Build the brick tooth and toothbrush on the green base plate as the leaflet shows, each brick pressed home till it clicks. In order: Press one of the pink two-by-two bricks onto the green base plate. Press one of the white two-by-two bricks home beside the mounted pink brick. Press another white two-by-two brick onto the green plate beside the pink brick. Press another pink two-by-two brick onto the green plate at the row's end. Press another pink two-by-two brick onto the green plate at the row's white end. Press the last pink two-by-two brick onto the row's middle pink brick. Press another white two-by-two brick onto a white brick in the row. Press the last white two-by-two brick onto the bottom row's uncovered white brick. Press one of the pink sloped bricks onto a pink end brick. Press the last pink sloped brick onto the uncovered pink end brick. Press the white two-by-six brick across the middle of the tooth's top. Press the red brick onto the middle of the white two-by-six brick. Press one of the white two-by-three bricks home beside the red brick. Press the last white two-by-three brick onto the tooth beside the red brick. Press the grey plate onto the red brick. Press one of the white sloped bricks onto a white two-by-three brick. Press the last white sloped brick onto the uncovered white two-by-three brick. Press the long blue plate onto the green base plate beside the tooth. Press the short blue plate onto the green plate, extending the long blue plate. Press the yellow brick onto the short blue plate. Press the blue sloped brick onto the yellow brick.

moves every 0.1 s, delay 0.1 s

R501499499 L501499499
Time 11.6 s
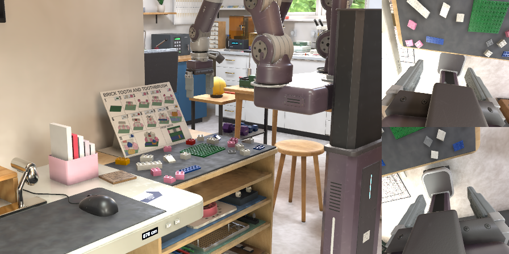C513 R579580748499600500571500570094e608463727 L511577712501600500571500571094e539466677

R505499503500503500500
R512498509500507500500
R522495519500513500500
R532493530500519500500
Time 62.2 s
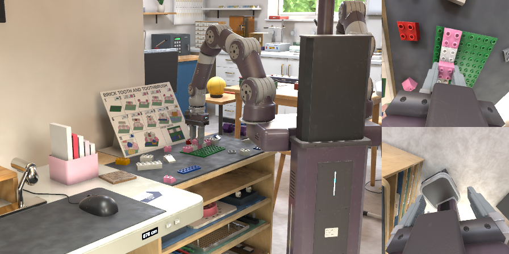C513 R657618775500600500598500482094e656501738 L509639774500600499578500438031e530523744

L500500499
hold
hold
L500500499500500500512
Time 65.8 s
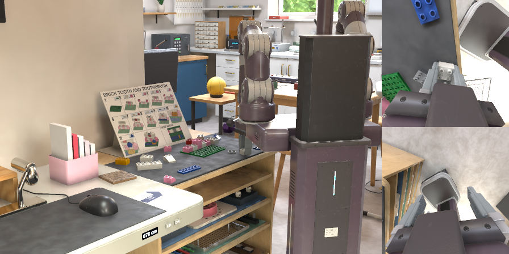C513 R656618775500600500598500482094e656501739 L559645755500600499547499412031e560519743

L484473505500473500500
L477464507500461500500
L473466508500454500500
L471474508499451500500
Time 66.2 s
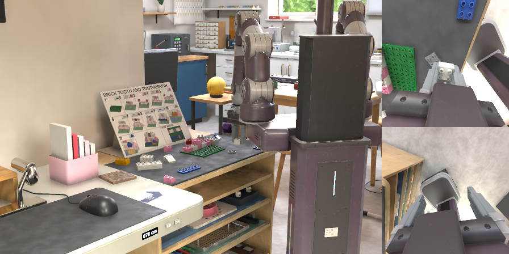C513 R656618775500600500598500482094e656501739 L552633758500600501581500442031e556511735

L470486508499449500500
L470495508499449500500
L470499507500449501500
L470500507500449501500
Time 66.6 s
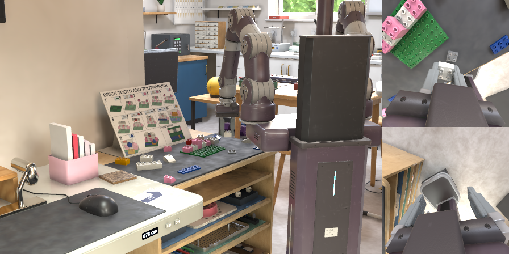C513 R656618775500600500598500482094e656501738 L539628761501600500599499514031e550508732

L471500506500449501500
L472500504500449501500
L472499504500449500500
L472499504500450500500
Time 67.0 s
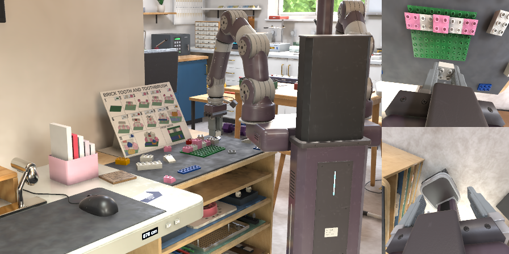C513 R656618775500600500598500482094e656501738 L527628764500600500562500578031e544510733

L473500503500450501500
L474500502500450501500
L474501502501449501500
L475504501500450500500
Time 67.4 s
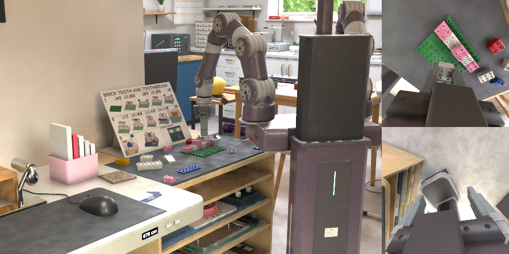C513 R656618775500600500598500482094e656501738 L515628766501600500491500600031e537512734

L477507501500452500500
L479509501500456501500
L484508500500468501500
L490505500501480501500
